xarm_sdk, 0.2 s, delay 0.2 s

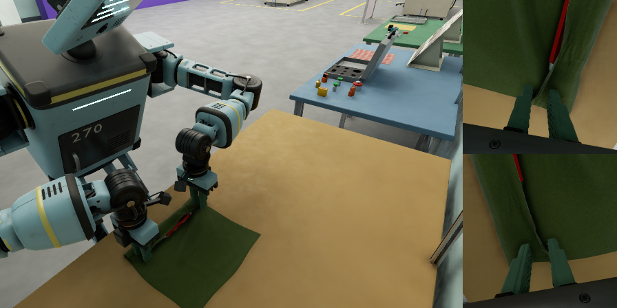R 462 -137 830, 0 0 -100, 100 10 0, 22. L 443 76 829, 0 0 -100, -100 -10 0, 19. Base. Camera 915 -318 1438, -54 61 -58, 76 66 -1
right.set_servo_cartesian([462.2, -137.1, 829.5, -179.8, 0.1, 95.5])
right.set_gripper_position(168)
left.set_servo_cartesian([443.1, 76.1, 829.4, 180.0, 0.0, -84.5])
left.set_gripper_position(150)
base.move(0.0, 0.0, 0.0)

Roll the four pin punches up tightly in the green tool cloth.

right.set_servo_cartesian([476.9, -135.1, 827.6, -180.1, 0.0, 95.5])
right.set_gripper_position(171)
left.set_servo_cartesian([457.1, 76.5, 827.2, 180.1, 0.0, -84.4])
left.set_gripper_position(172)
base.move(0.0, -0.1, 0.0)
